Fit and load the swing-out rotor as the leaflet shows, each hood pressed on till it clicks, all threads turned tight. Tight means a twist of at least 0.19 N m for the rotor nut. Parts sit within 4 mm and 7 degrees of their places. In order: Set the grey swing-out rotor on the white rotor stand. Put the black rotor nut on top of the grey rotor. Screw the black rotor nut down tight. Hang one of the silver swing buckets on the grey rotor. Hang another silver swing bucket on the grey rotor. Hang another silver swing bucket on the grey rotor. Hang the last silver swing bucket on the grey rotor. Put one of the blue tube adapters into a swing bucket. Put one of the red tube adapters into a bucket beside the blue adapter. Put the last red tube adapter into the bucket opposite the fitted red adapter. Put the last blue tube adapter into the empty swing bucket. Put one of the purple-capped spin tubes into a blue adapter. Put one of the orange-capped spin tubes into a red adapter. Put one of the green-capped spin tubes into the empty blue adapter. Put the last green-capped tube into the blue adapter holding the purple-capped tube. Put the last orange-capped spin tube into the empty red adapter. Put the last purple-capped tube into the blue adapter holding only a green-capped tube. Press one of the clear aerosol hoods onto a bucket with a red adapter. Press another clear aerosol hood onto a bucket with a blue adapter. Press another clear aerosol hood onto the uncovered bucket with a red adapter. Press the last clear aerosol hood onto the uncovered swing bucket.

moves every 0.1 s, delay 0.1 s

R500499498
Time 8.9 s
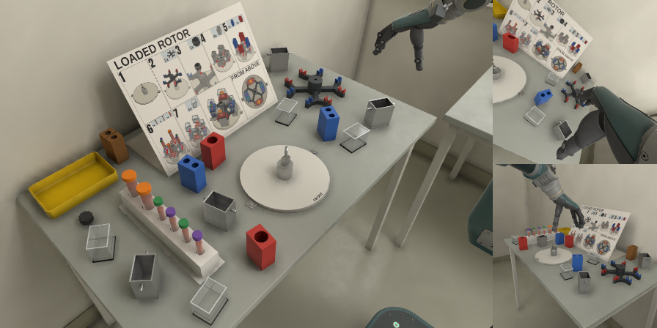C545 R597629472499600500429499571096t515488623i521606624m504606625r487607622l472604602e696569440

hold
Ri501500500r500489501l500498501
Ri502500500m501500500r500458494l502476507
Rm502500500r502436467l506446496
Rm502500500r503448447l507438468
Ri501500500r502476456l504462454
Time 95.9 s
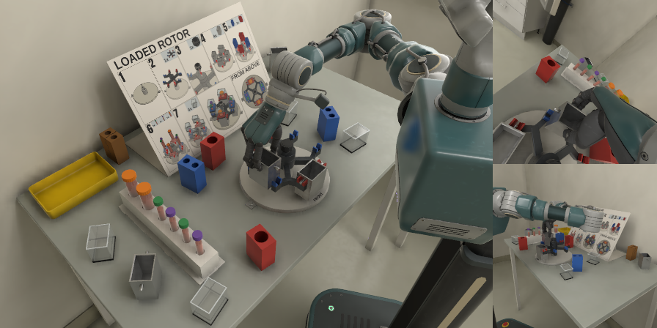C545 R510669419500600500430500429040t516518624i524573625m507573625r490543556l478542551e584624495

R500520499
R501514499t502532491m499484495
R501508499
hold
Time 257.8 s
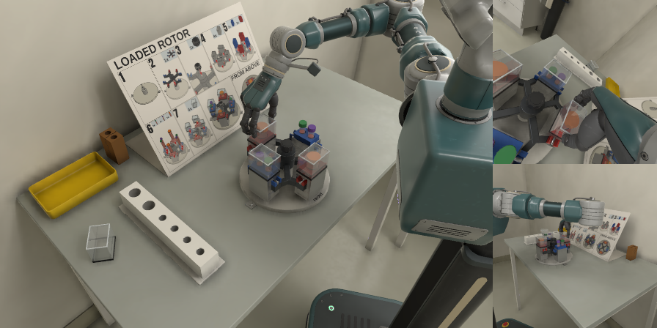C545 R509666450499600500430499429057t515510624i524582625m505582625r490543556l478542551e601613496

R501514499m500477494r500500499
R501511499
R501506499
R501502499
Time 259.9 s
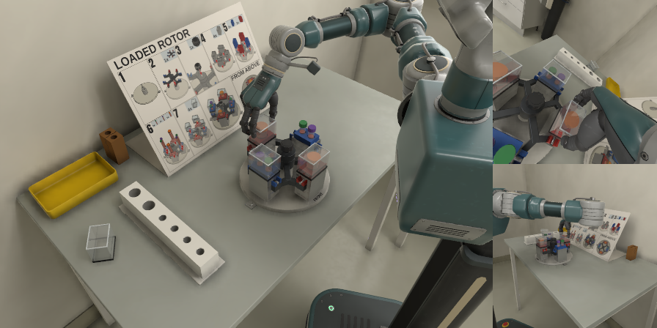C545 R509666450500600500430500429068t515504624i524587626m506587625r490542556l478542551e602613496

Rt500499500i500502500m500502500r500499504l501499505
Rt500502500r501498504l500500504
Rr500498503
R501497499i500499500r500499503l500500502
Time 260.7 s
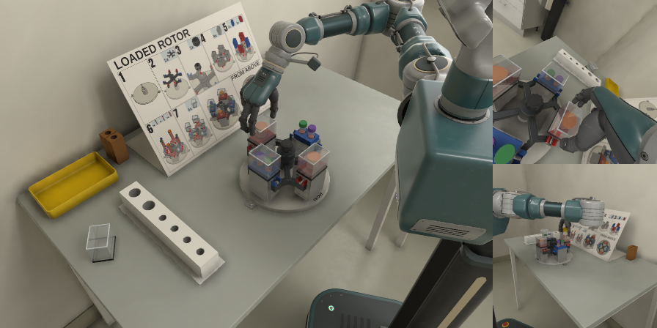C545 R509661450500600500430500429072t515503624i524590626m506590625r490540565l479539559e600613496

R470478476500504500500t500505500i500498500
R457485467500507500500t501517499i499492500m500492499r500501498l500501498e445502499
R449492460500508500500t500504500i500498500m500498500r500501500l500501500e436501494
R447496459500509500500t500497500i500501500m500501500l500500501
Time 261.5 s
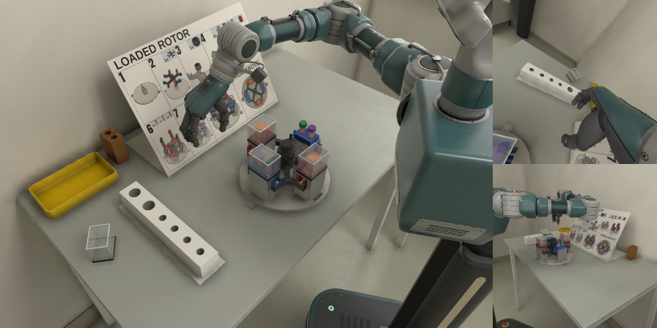C545 R471652422501600500416501446063t515508624i524586626m506586625r490541566l479539560e551615486

R448504460500512501500e447497464
R448505460500512501500e450498460
R448508460500512501500
R448511460500512501500
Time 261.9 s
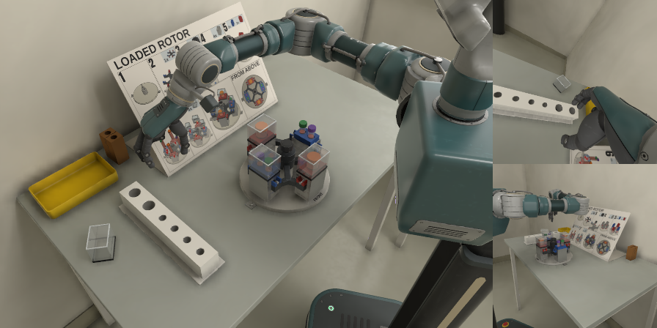C545 R451653407501600500409500460063t515508624i524586626m506586625r490541566l479539560e534614474

R448514461500512501500
R449518461500511501500
R452526463500509501500
R457533467501508501500e476513438
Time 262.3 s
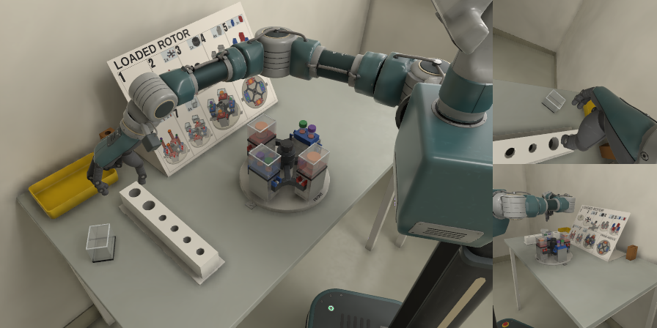C545 R429659390501600499403500475064t515508624i524586626m506586625r490541566l479539560e516615451

R467538476501507501500e484514447
R479539484500505501500
R490533493500503501500
R497522498500502501500
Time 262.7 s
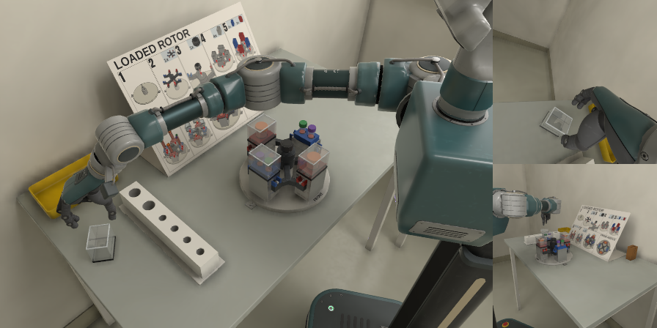C545 R414675379501600500401501485064t515508624i524586626m506586625r490541566l479539560e508623427

R501512501
hold
R501500500
hold
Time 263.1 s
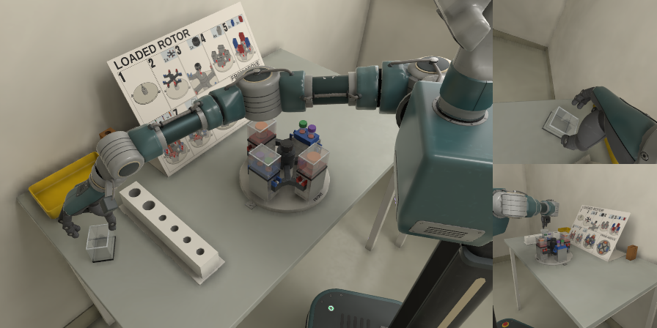C545 R413679379500600500401500487064t515508624i524586626m506586625r490541566l479539560e509624427

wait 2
R502505499t500505500i500496500m500495500
R503511499
R503517499t500505500i500496500m500495500
R502519499t500504500i500495500m500495500
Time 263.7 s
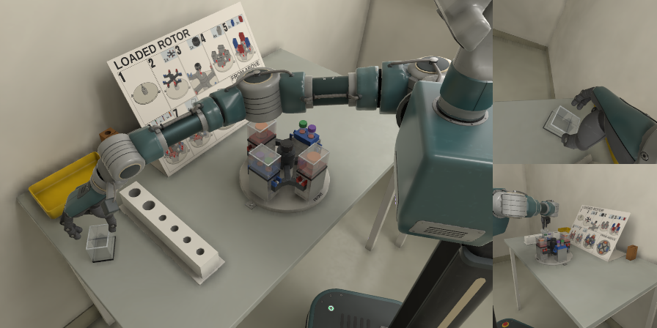C545 R414681379500600500401500487057t515511624i524584626m506583625r490541566l479539560e509626427

R502517499t500504500m500495500
R502512499t500504500i500495500m500495500
R501505499t500504500i500495500m500495500
Rt499504500i500494500m500495500
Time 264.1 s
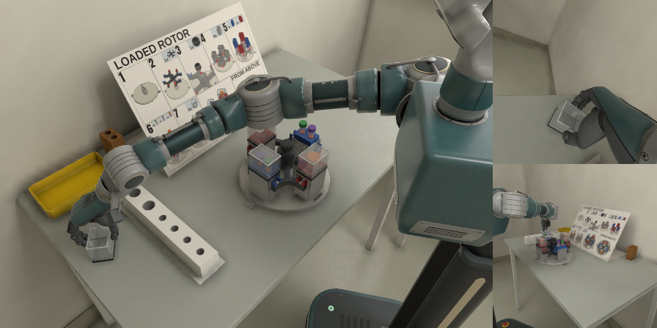C545 R414688379500600500401500487047t516516624i524579626m506577625r490541566l479539560e509629426

Rt499499500i500494500m501500500
Rt499500500i500499500m500499500
Rt501510499i500496499m500496499r500500499l500500499
Rt502520496i499493498m499491497r500500497l501500497
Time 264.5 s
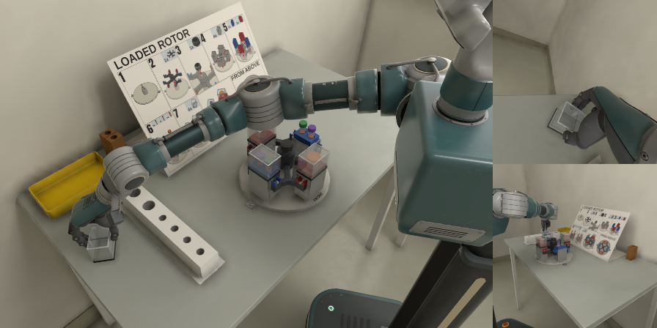C545 R414689378500600500401500487045t515515625i524574626m507575625r490541566l479539560e509630425

R502500500t503525494i499489497m500489496
Rt502523495r500500497l501501497
Rt502523495i499487498m500488497r500500497l501501497
hold
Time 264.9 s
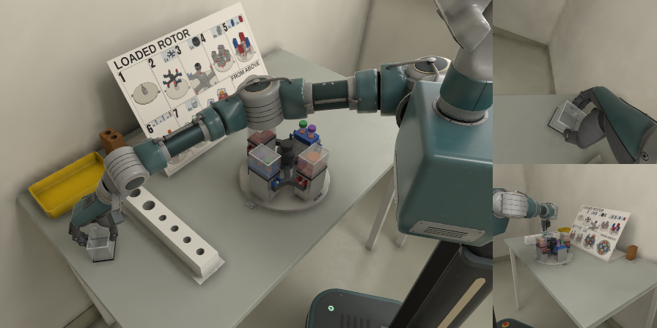C545 R414689379500600500401500487041t516518624i524574625m507574625r490540563l479539557e509630426

Rr500500497l500500498
Rr500500497l500500498
R501495499
R501486500500499500500r500501497l500501498
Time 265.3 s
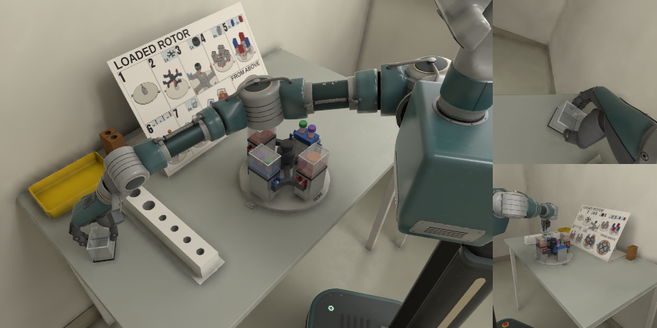C545 R414689379500600500401500487041t516518624i524573626m507574625r490540560l479540554e509630426

R504472501500498500500
R509458503500498500500e499476517
R518449509500496500500e502473529
R529446516500495500500r499501499l500501499e510476542
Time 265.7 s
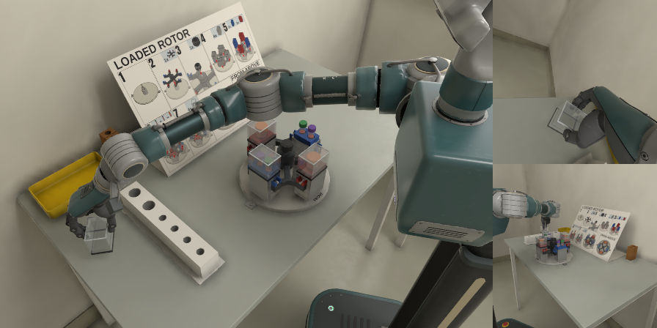C545 R415679379500600500401500485041t516518624i524573626m507574625r490541557l479541552e509624430

R539451522500494500500e517480550
R546459526500493500500e521482552
R552468528500492499500
R555474530500491499500
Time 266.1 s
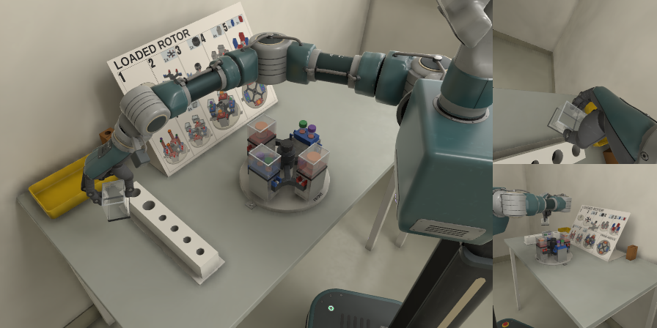C545 R430658388499600500403499476041t516518624i524573626m507574625r490542556l478542551e516614451

R556477531500490499500
R558483531500490499500
R558487531500490499500e545496543
R558490531500490499500e549497540
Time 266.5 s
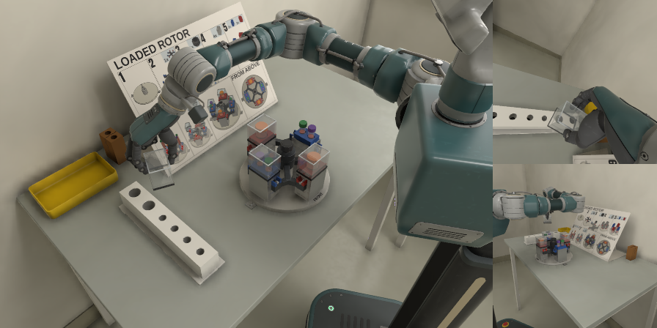C545 R454649401499600500407499464041t516518624i524573626m507574625r490542556l478542551e532612472

R559492531500490499500e552500536
R559495532500490499500e557502533
R559496532501490499500e561502529
R559497532500490499500e565501524
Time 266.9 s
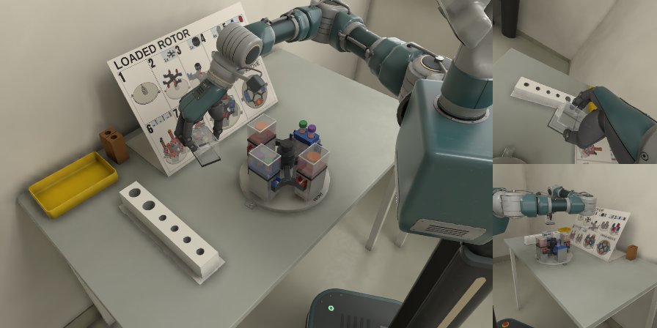C545 R478645415499600500413499451041t516518624i524573626m507574625r490542556l478542551e555611488

R559498532500491499500e571501518
R559498532500491499500e575500512
R559500532500491499500
R559500532500492499500
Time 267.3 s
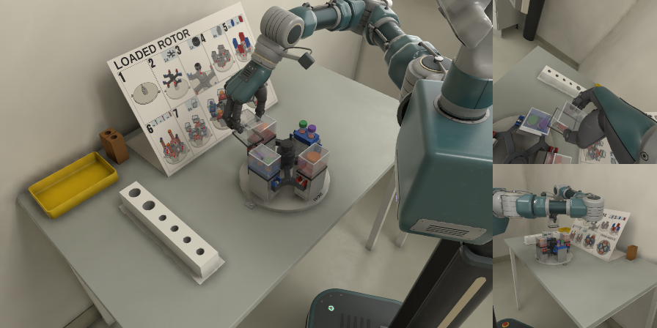C545 R506644431499600500421499438041t516518624i524573626m507574625r490542556l478542551e593611496

R558501532500493499500
R557502531500494499500
R550505527500495499500e569498478
R541508522500496499500e553500477
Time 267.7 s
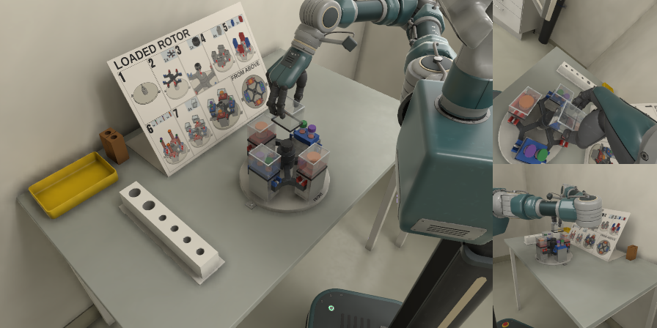C545 R528645443499600500427499432041t516518624i524573626m507574625r490542556l478542551e618610492

R527511515500497499500e537502483
R513514507e520500490
R504512502
hold
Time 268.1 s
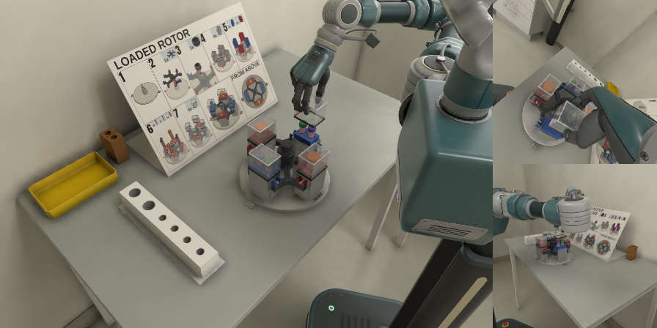C545 R540649450500600500430500429041t516518624i524573626m507574625r490542556l478542551e634610485

hold
hold
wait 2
R499500498
hold
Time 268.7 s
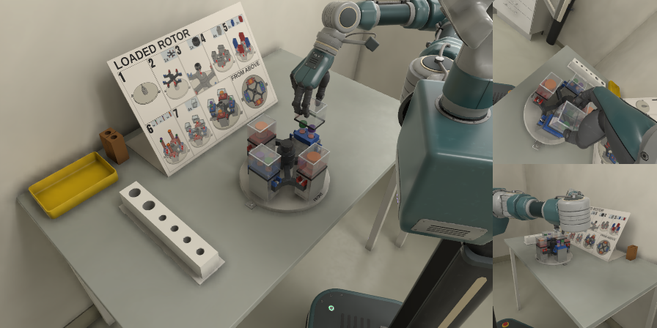C545 R540651450500600500430500429041t516518624i524573626m507574625r490542556l478542551e635610484

R499500499
hold
hold
hold
R500499498
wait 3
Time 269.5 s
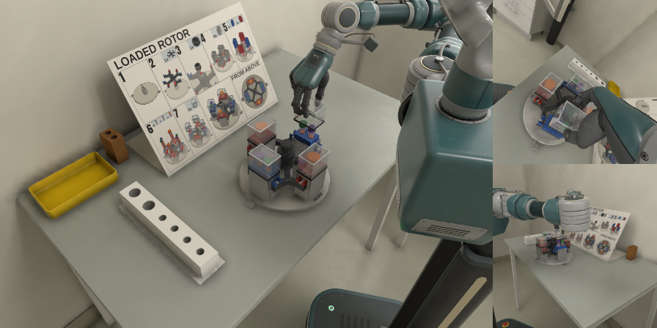C545 R540651450500600500430500429041t516518624i524573626m507574625r490542556l478542551e634610485

R500506499
R499513499500499501500
R499519499
R500521499
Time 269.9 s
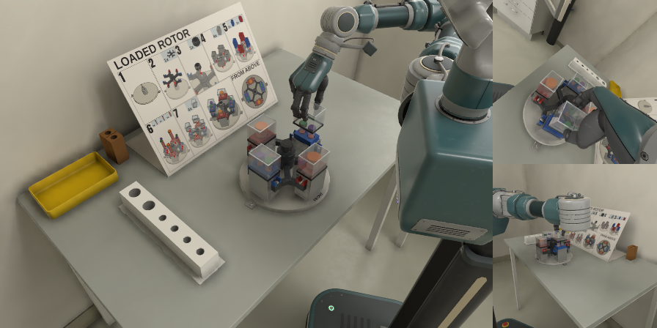C545 R540655450500600500430500428041t516518624i524573626m507574625r490542556l478542551e634609485

R501519499
R500515499
R500511499
R500509499
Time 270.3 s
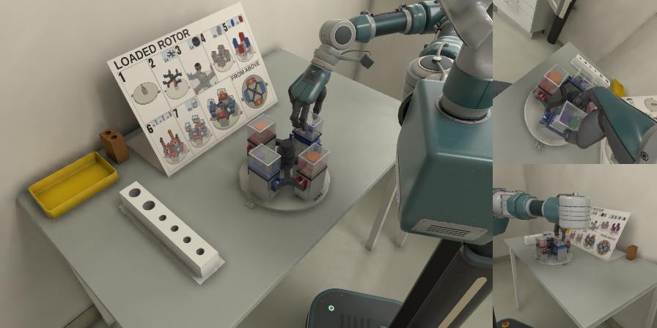C545 R540663450500600500430500428041t516518624i524573626m507574625r490542556l478542551e634609485

R500505499
hold
hold
hold
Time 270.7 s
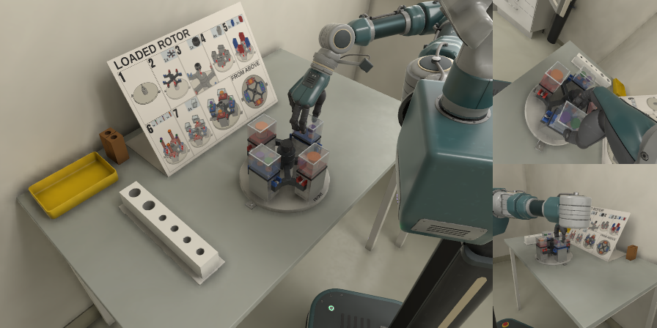C545 R540665450500600500430500428041t516518624i524573626m507574625r490542556l478542551e634608485

R499503499t504535489i497482495m499483494r500501500
R499506499t505543483i497477493m499479492
R500508499t505544483m499478492
R500509499t504545483i498476493m499478492
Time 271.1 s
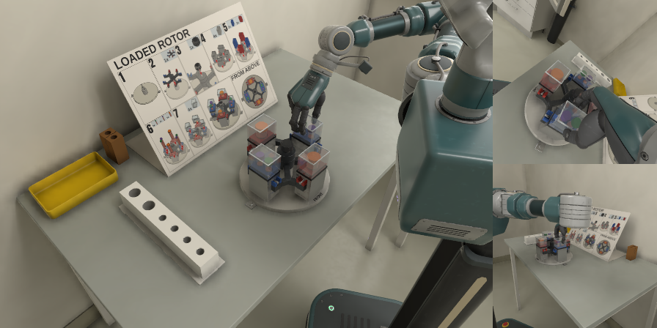C545 R539666450499600500430499428040t516519624i523573625m506573625r490543556l478542551e634608485

R500511500
R500513500
hold
hold
